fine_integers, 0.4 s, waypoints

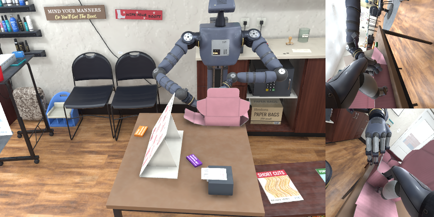R 505 -113 820, 1 24 -97, 0 97 24, 0, tips 15 41 123, 24 53 125, 6 53 124, -10 41 58, -21 40 53. L 437 -38 853, 63 -2 -78, -14 98 -14, 48, tips 15 -16 124, 24 -79 125, 6 -78 125, -10 -40 66, -21 -39 60. Base. Camera 2164 -158 1828, -86 -12 -49, -10 99 -6
50452,-11285,82002,-20,31056,3823,0,1453,4134,12349,2437,5344,12549,554,5263,12443,-976,4098,5829,-2128,3971,5331,43713,-3764,85276,-2382,24557,-1135,4800,1550,-1559,12389,2406,-7881,12505,650,-7837,12504,-986,-4018,6622,-2141,-3901,5997,0,0,0

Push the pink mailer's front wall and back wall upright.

50448,-11413,81606,-10,31150,3811,0,1996,7600,10462,1874,3379,11574,520,3677,11498,-976,4198,5629,-2128,4071,5131,43646,-3671,85431,-2383,24571,-1128,4816,1548,-1565,12447,2411,-7927,12533,645,-7829,12508,-992,-4027,6654,-2073,-3889,5919,-2,0,-3
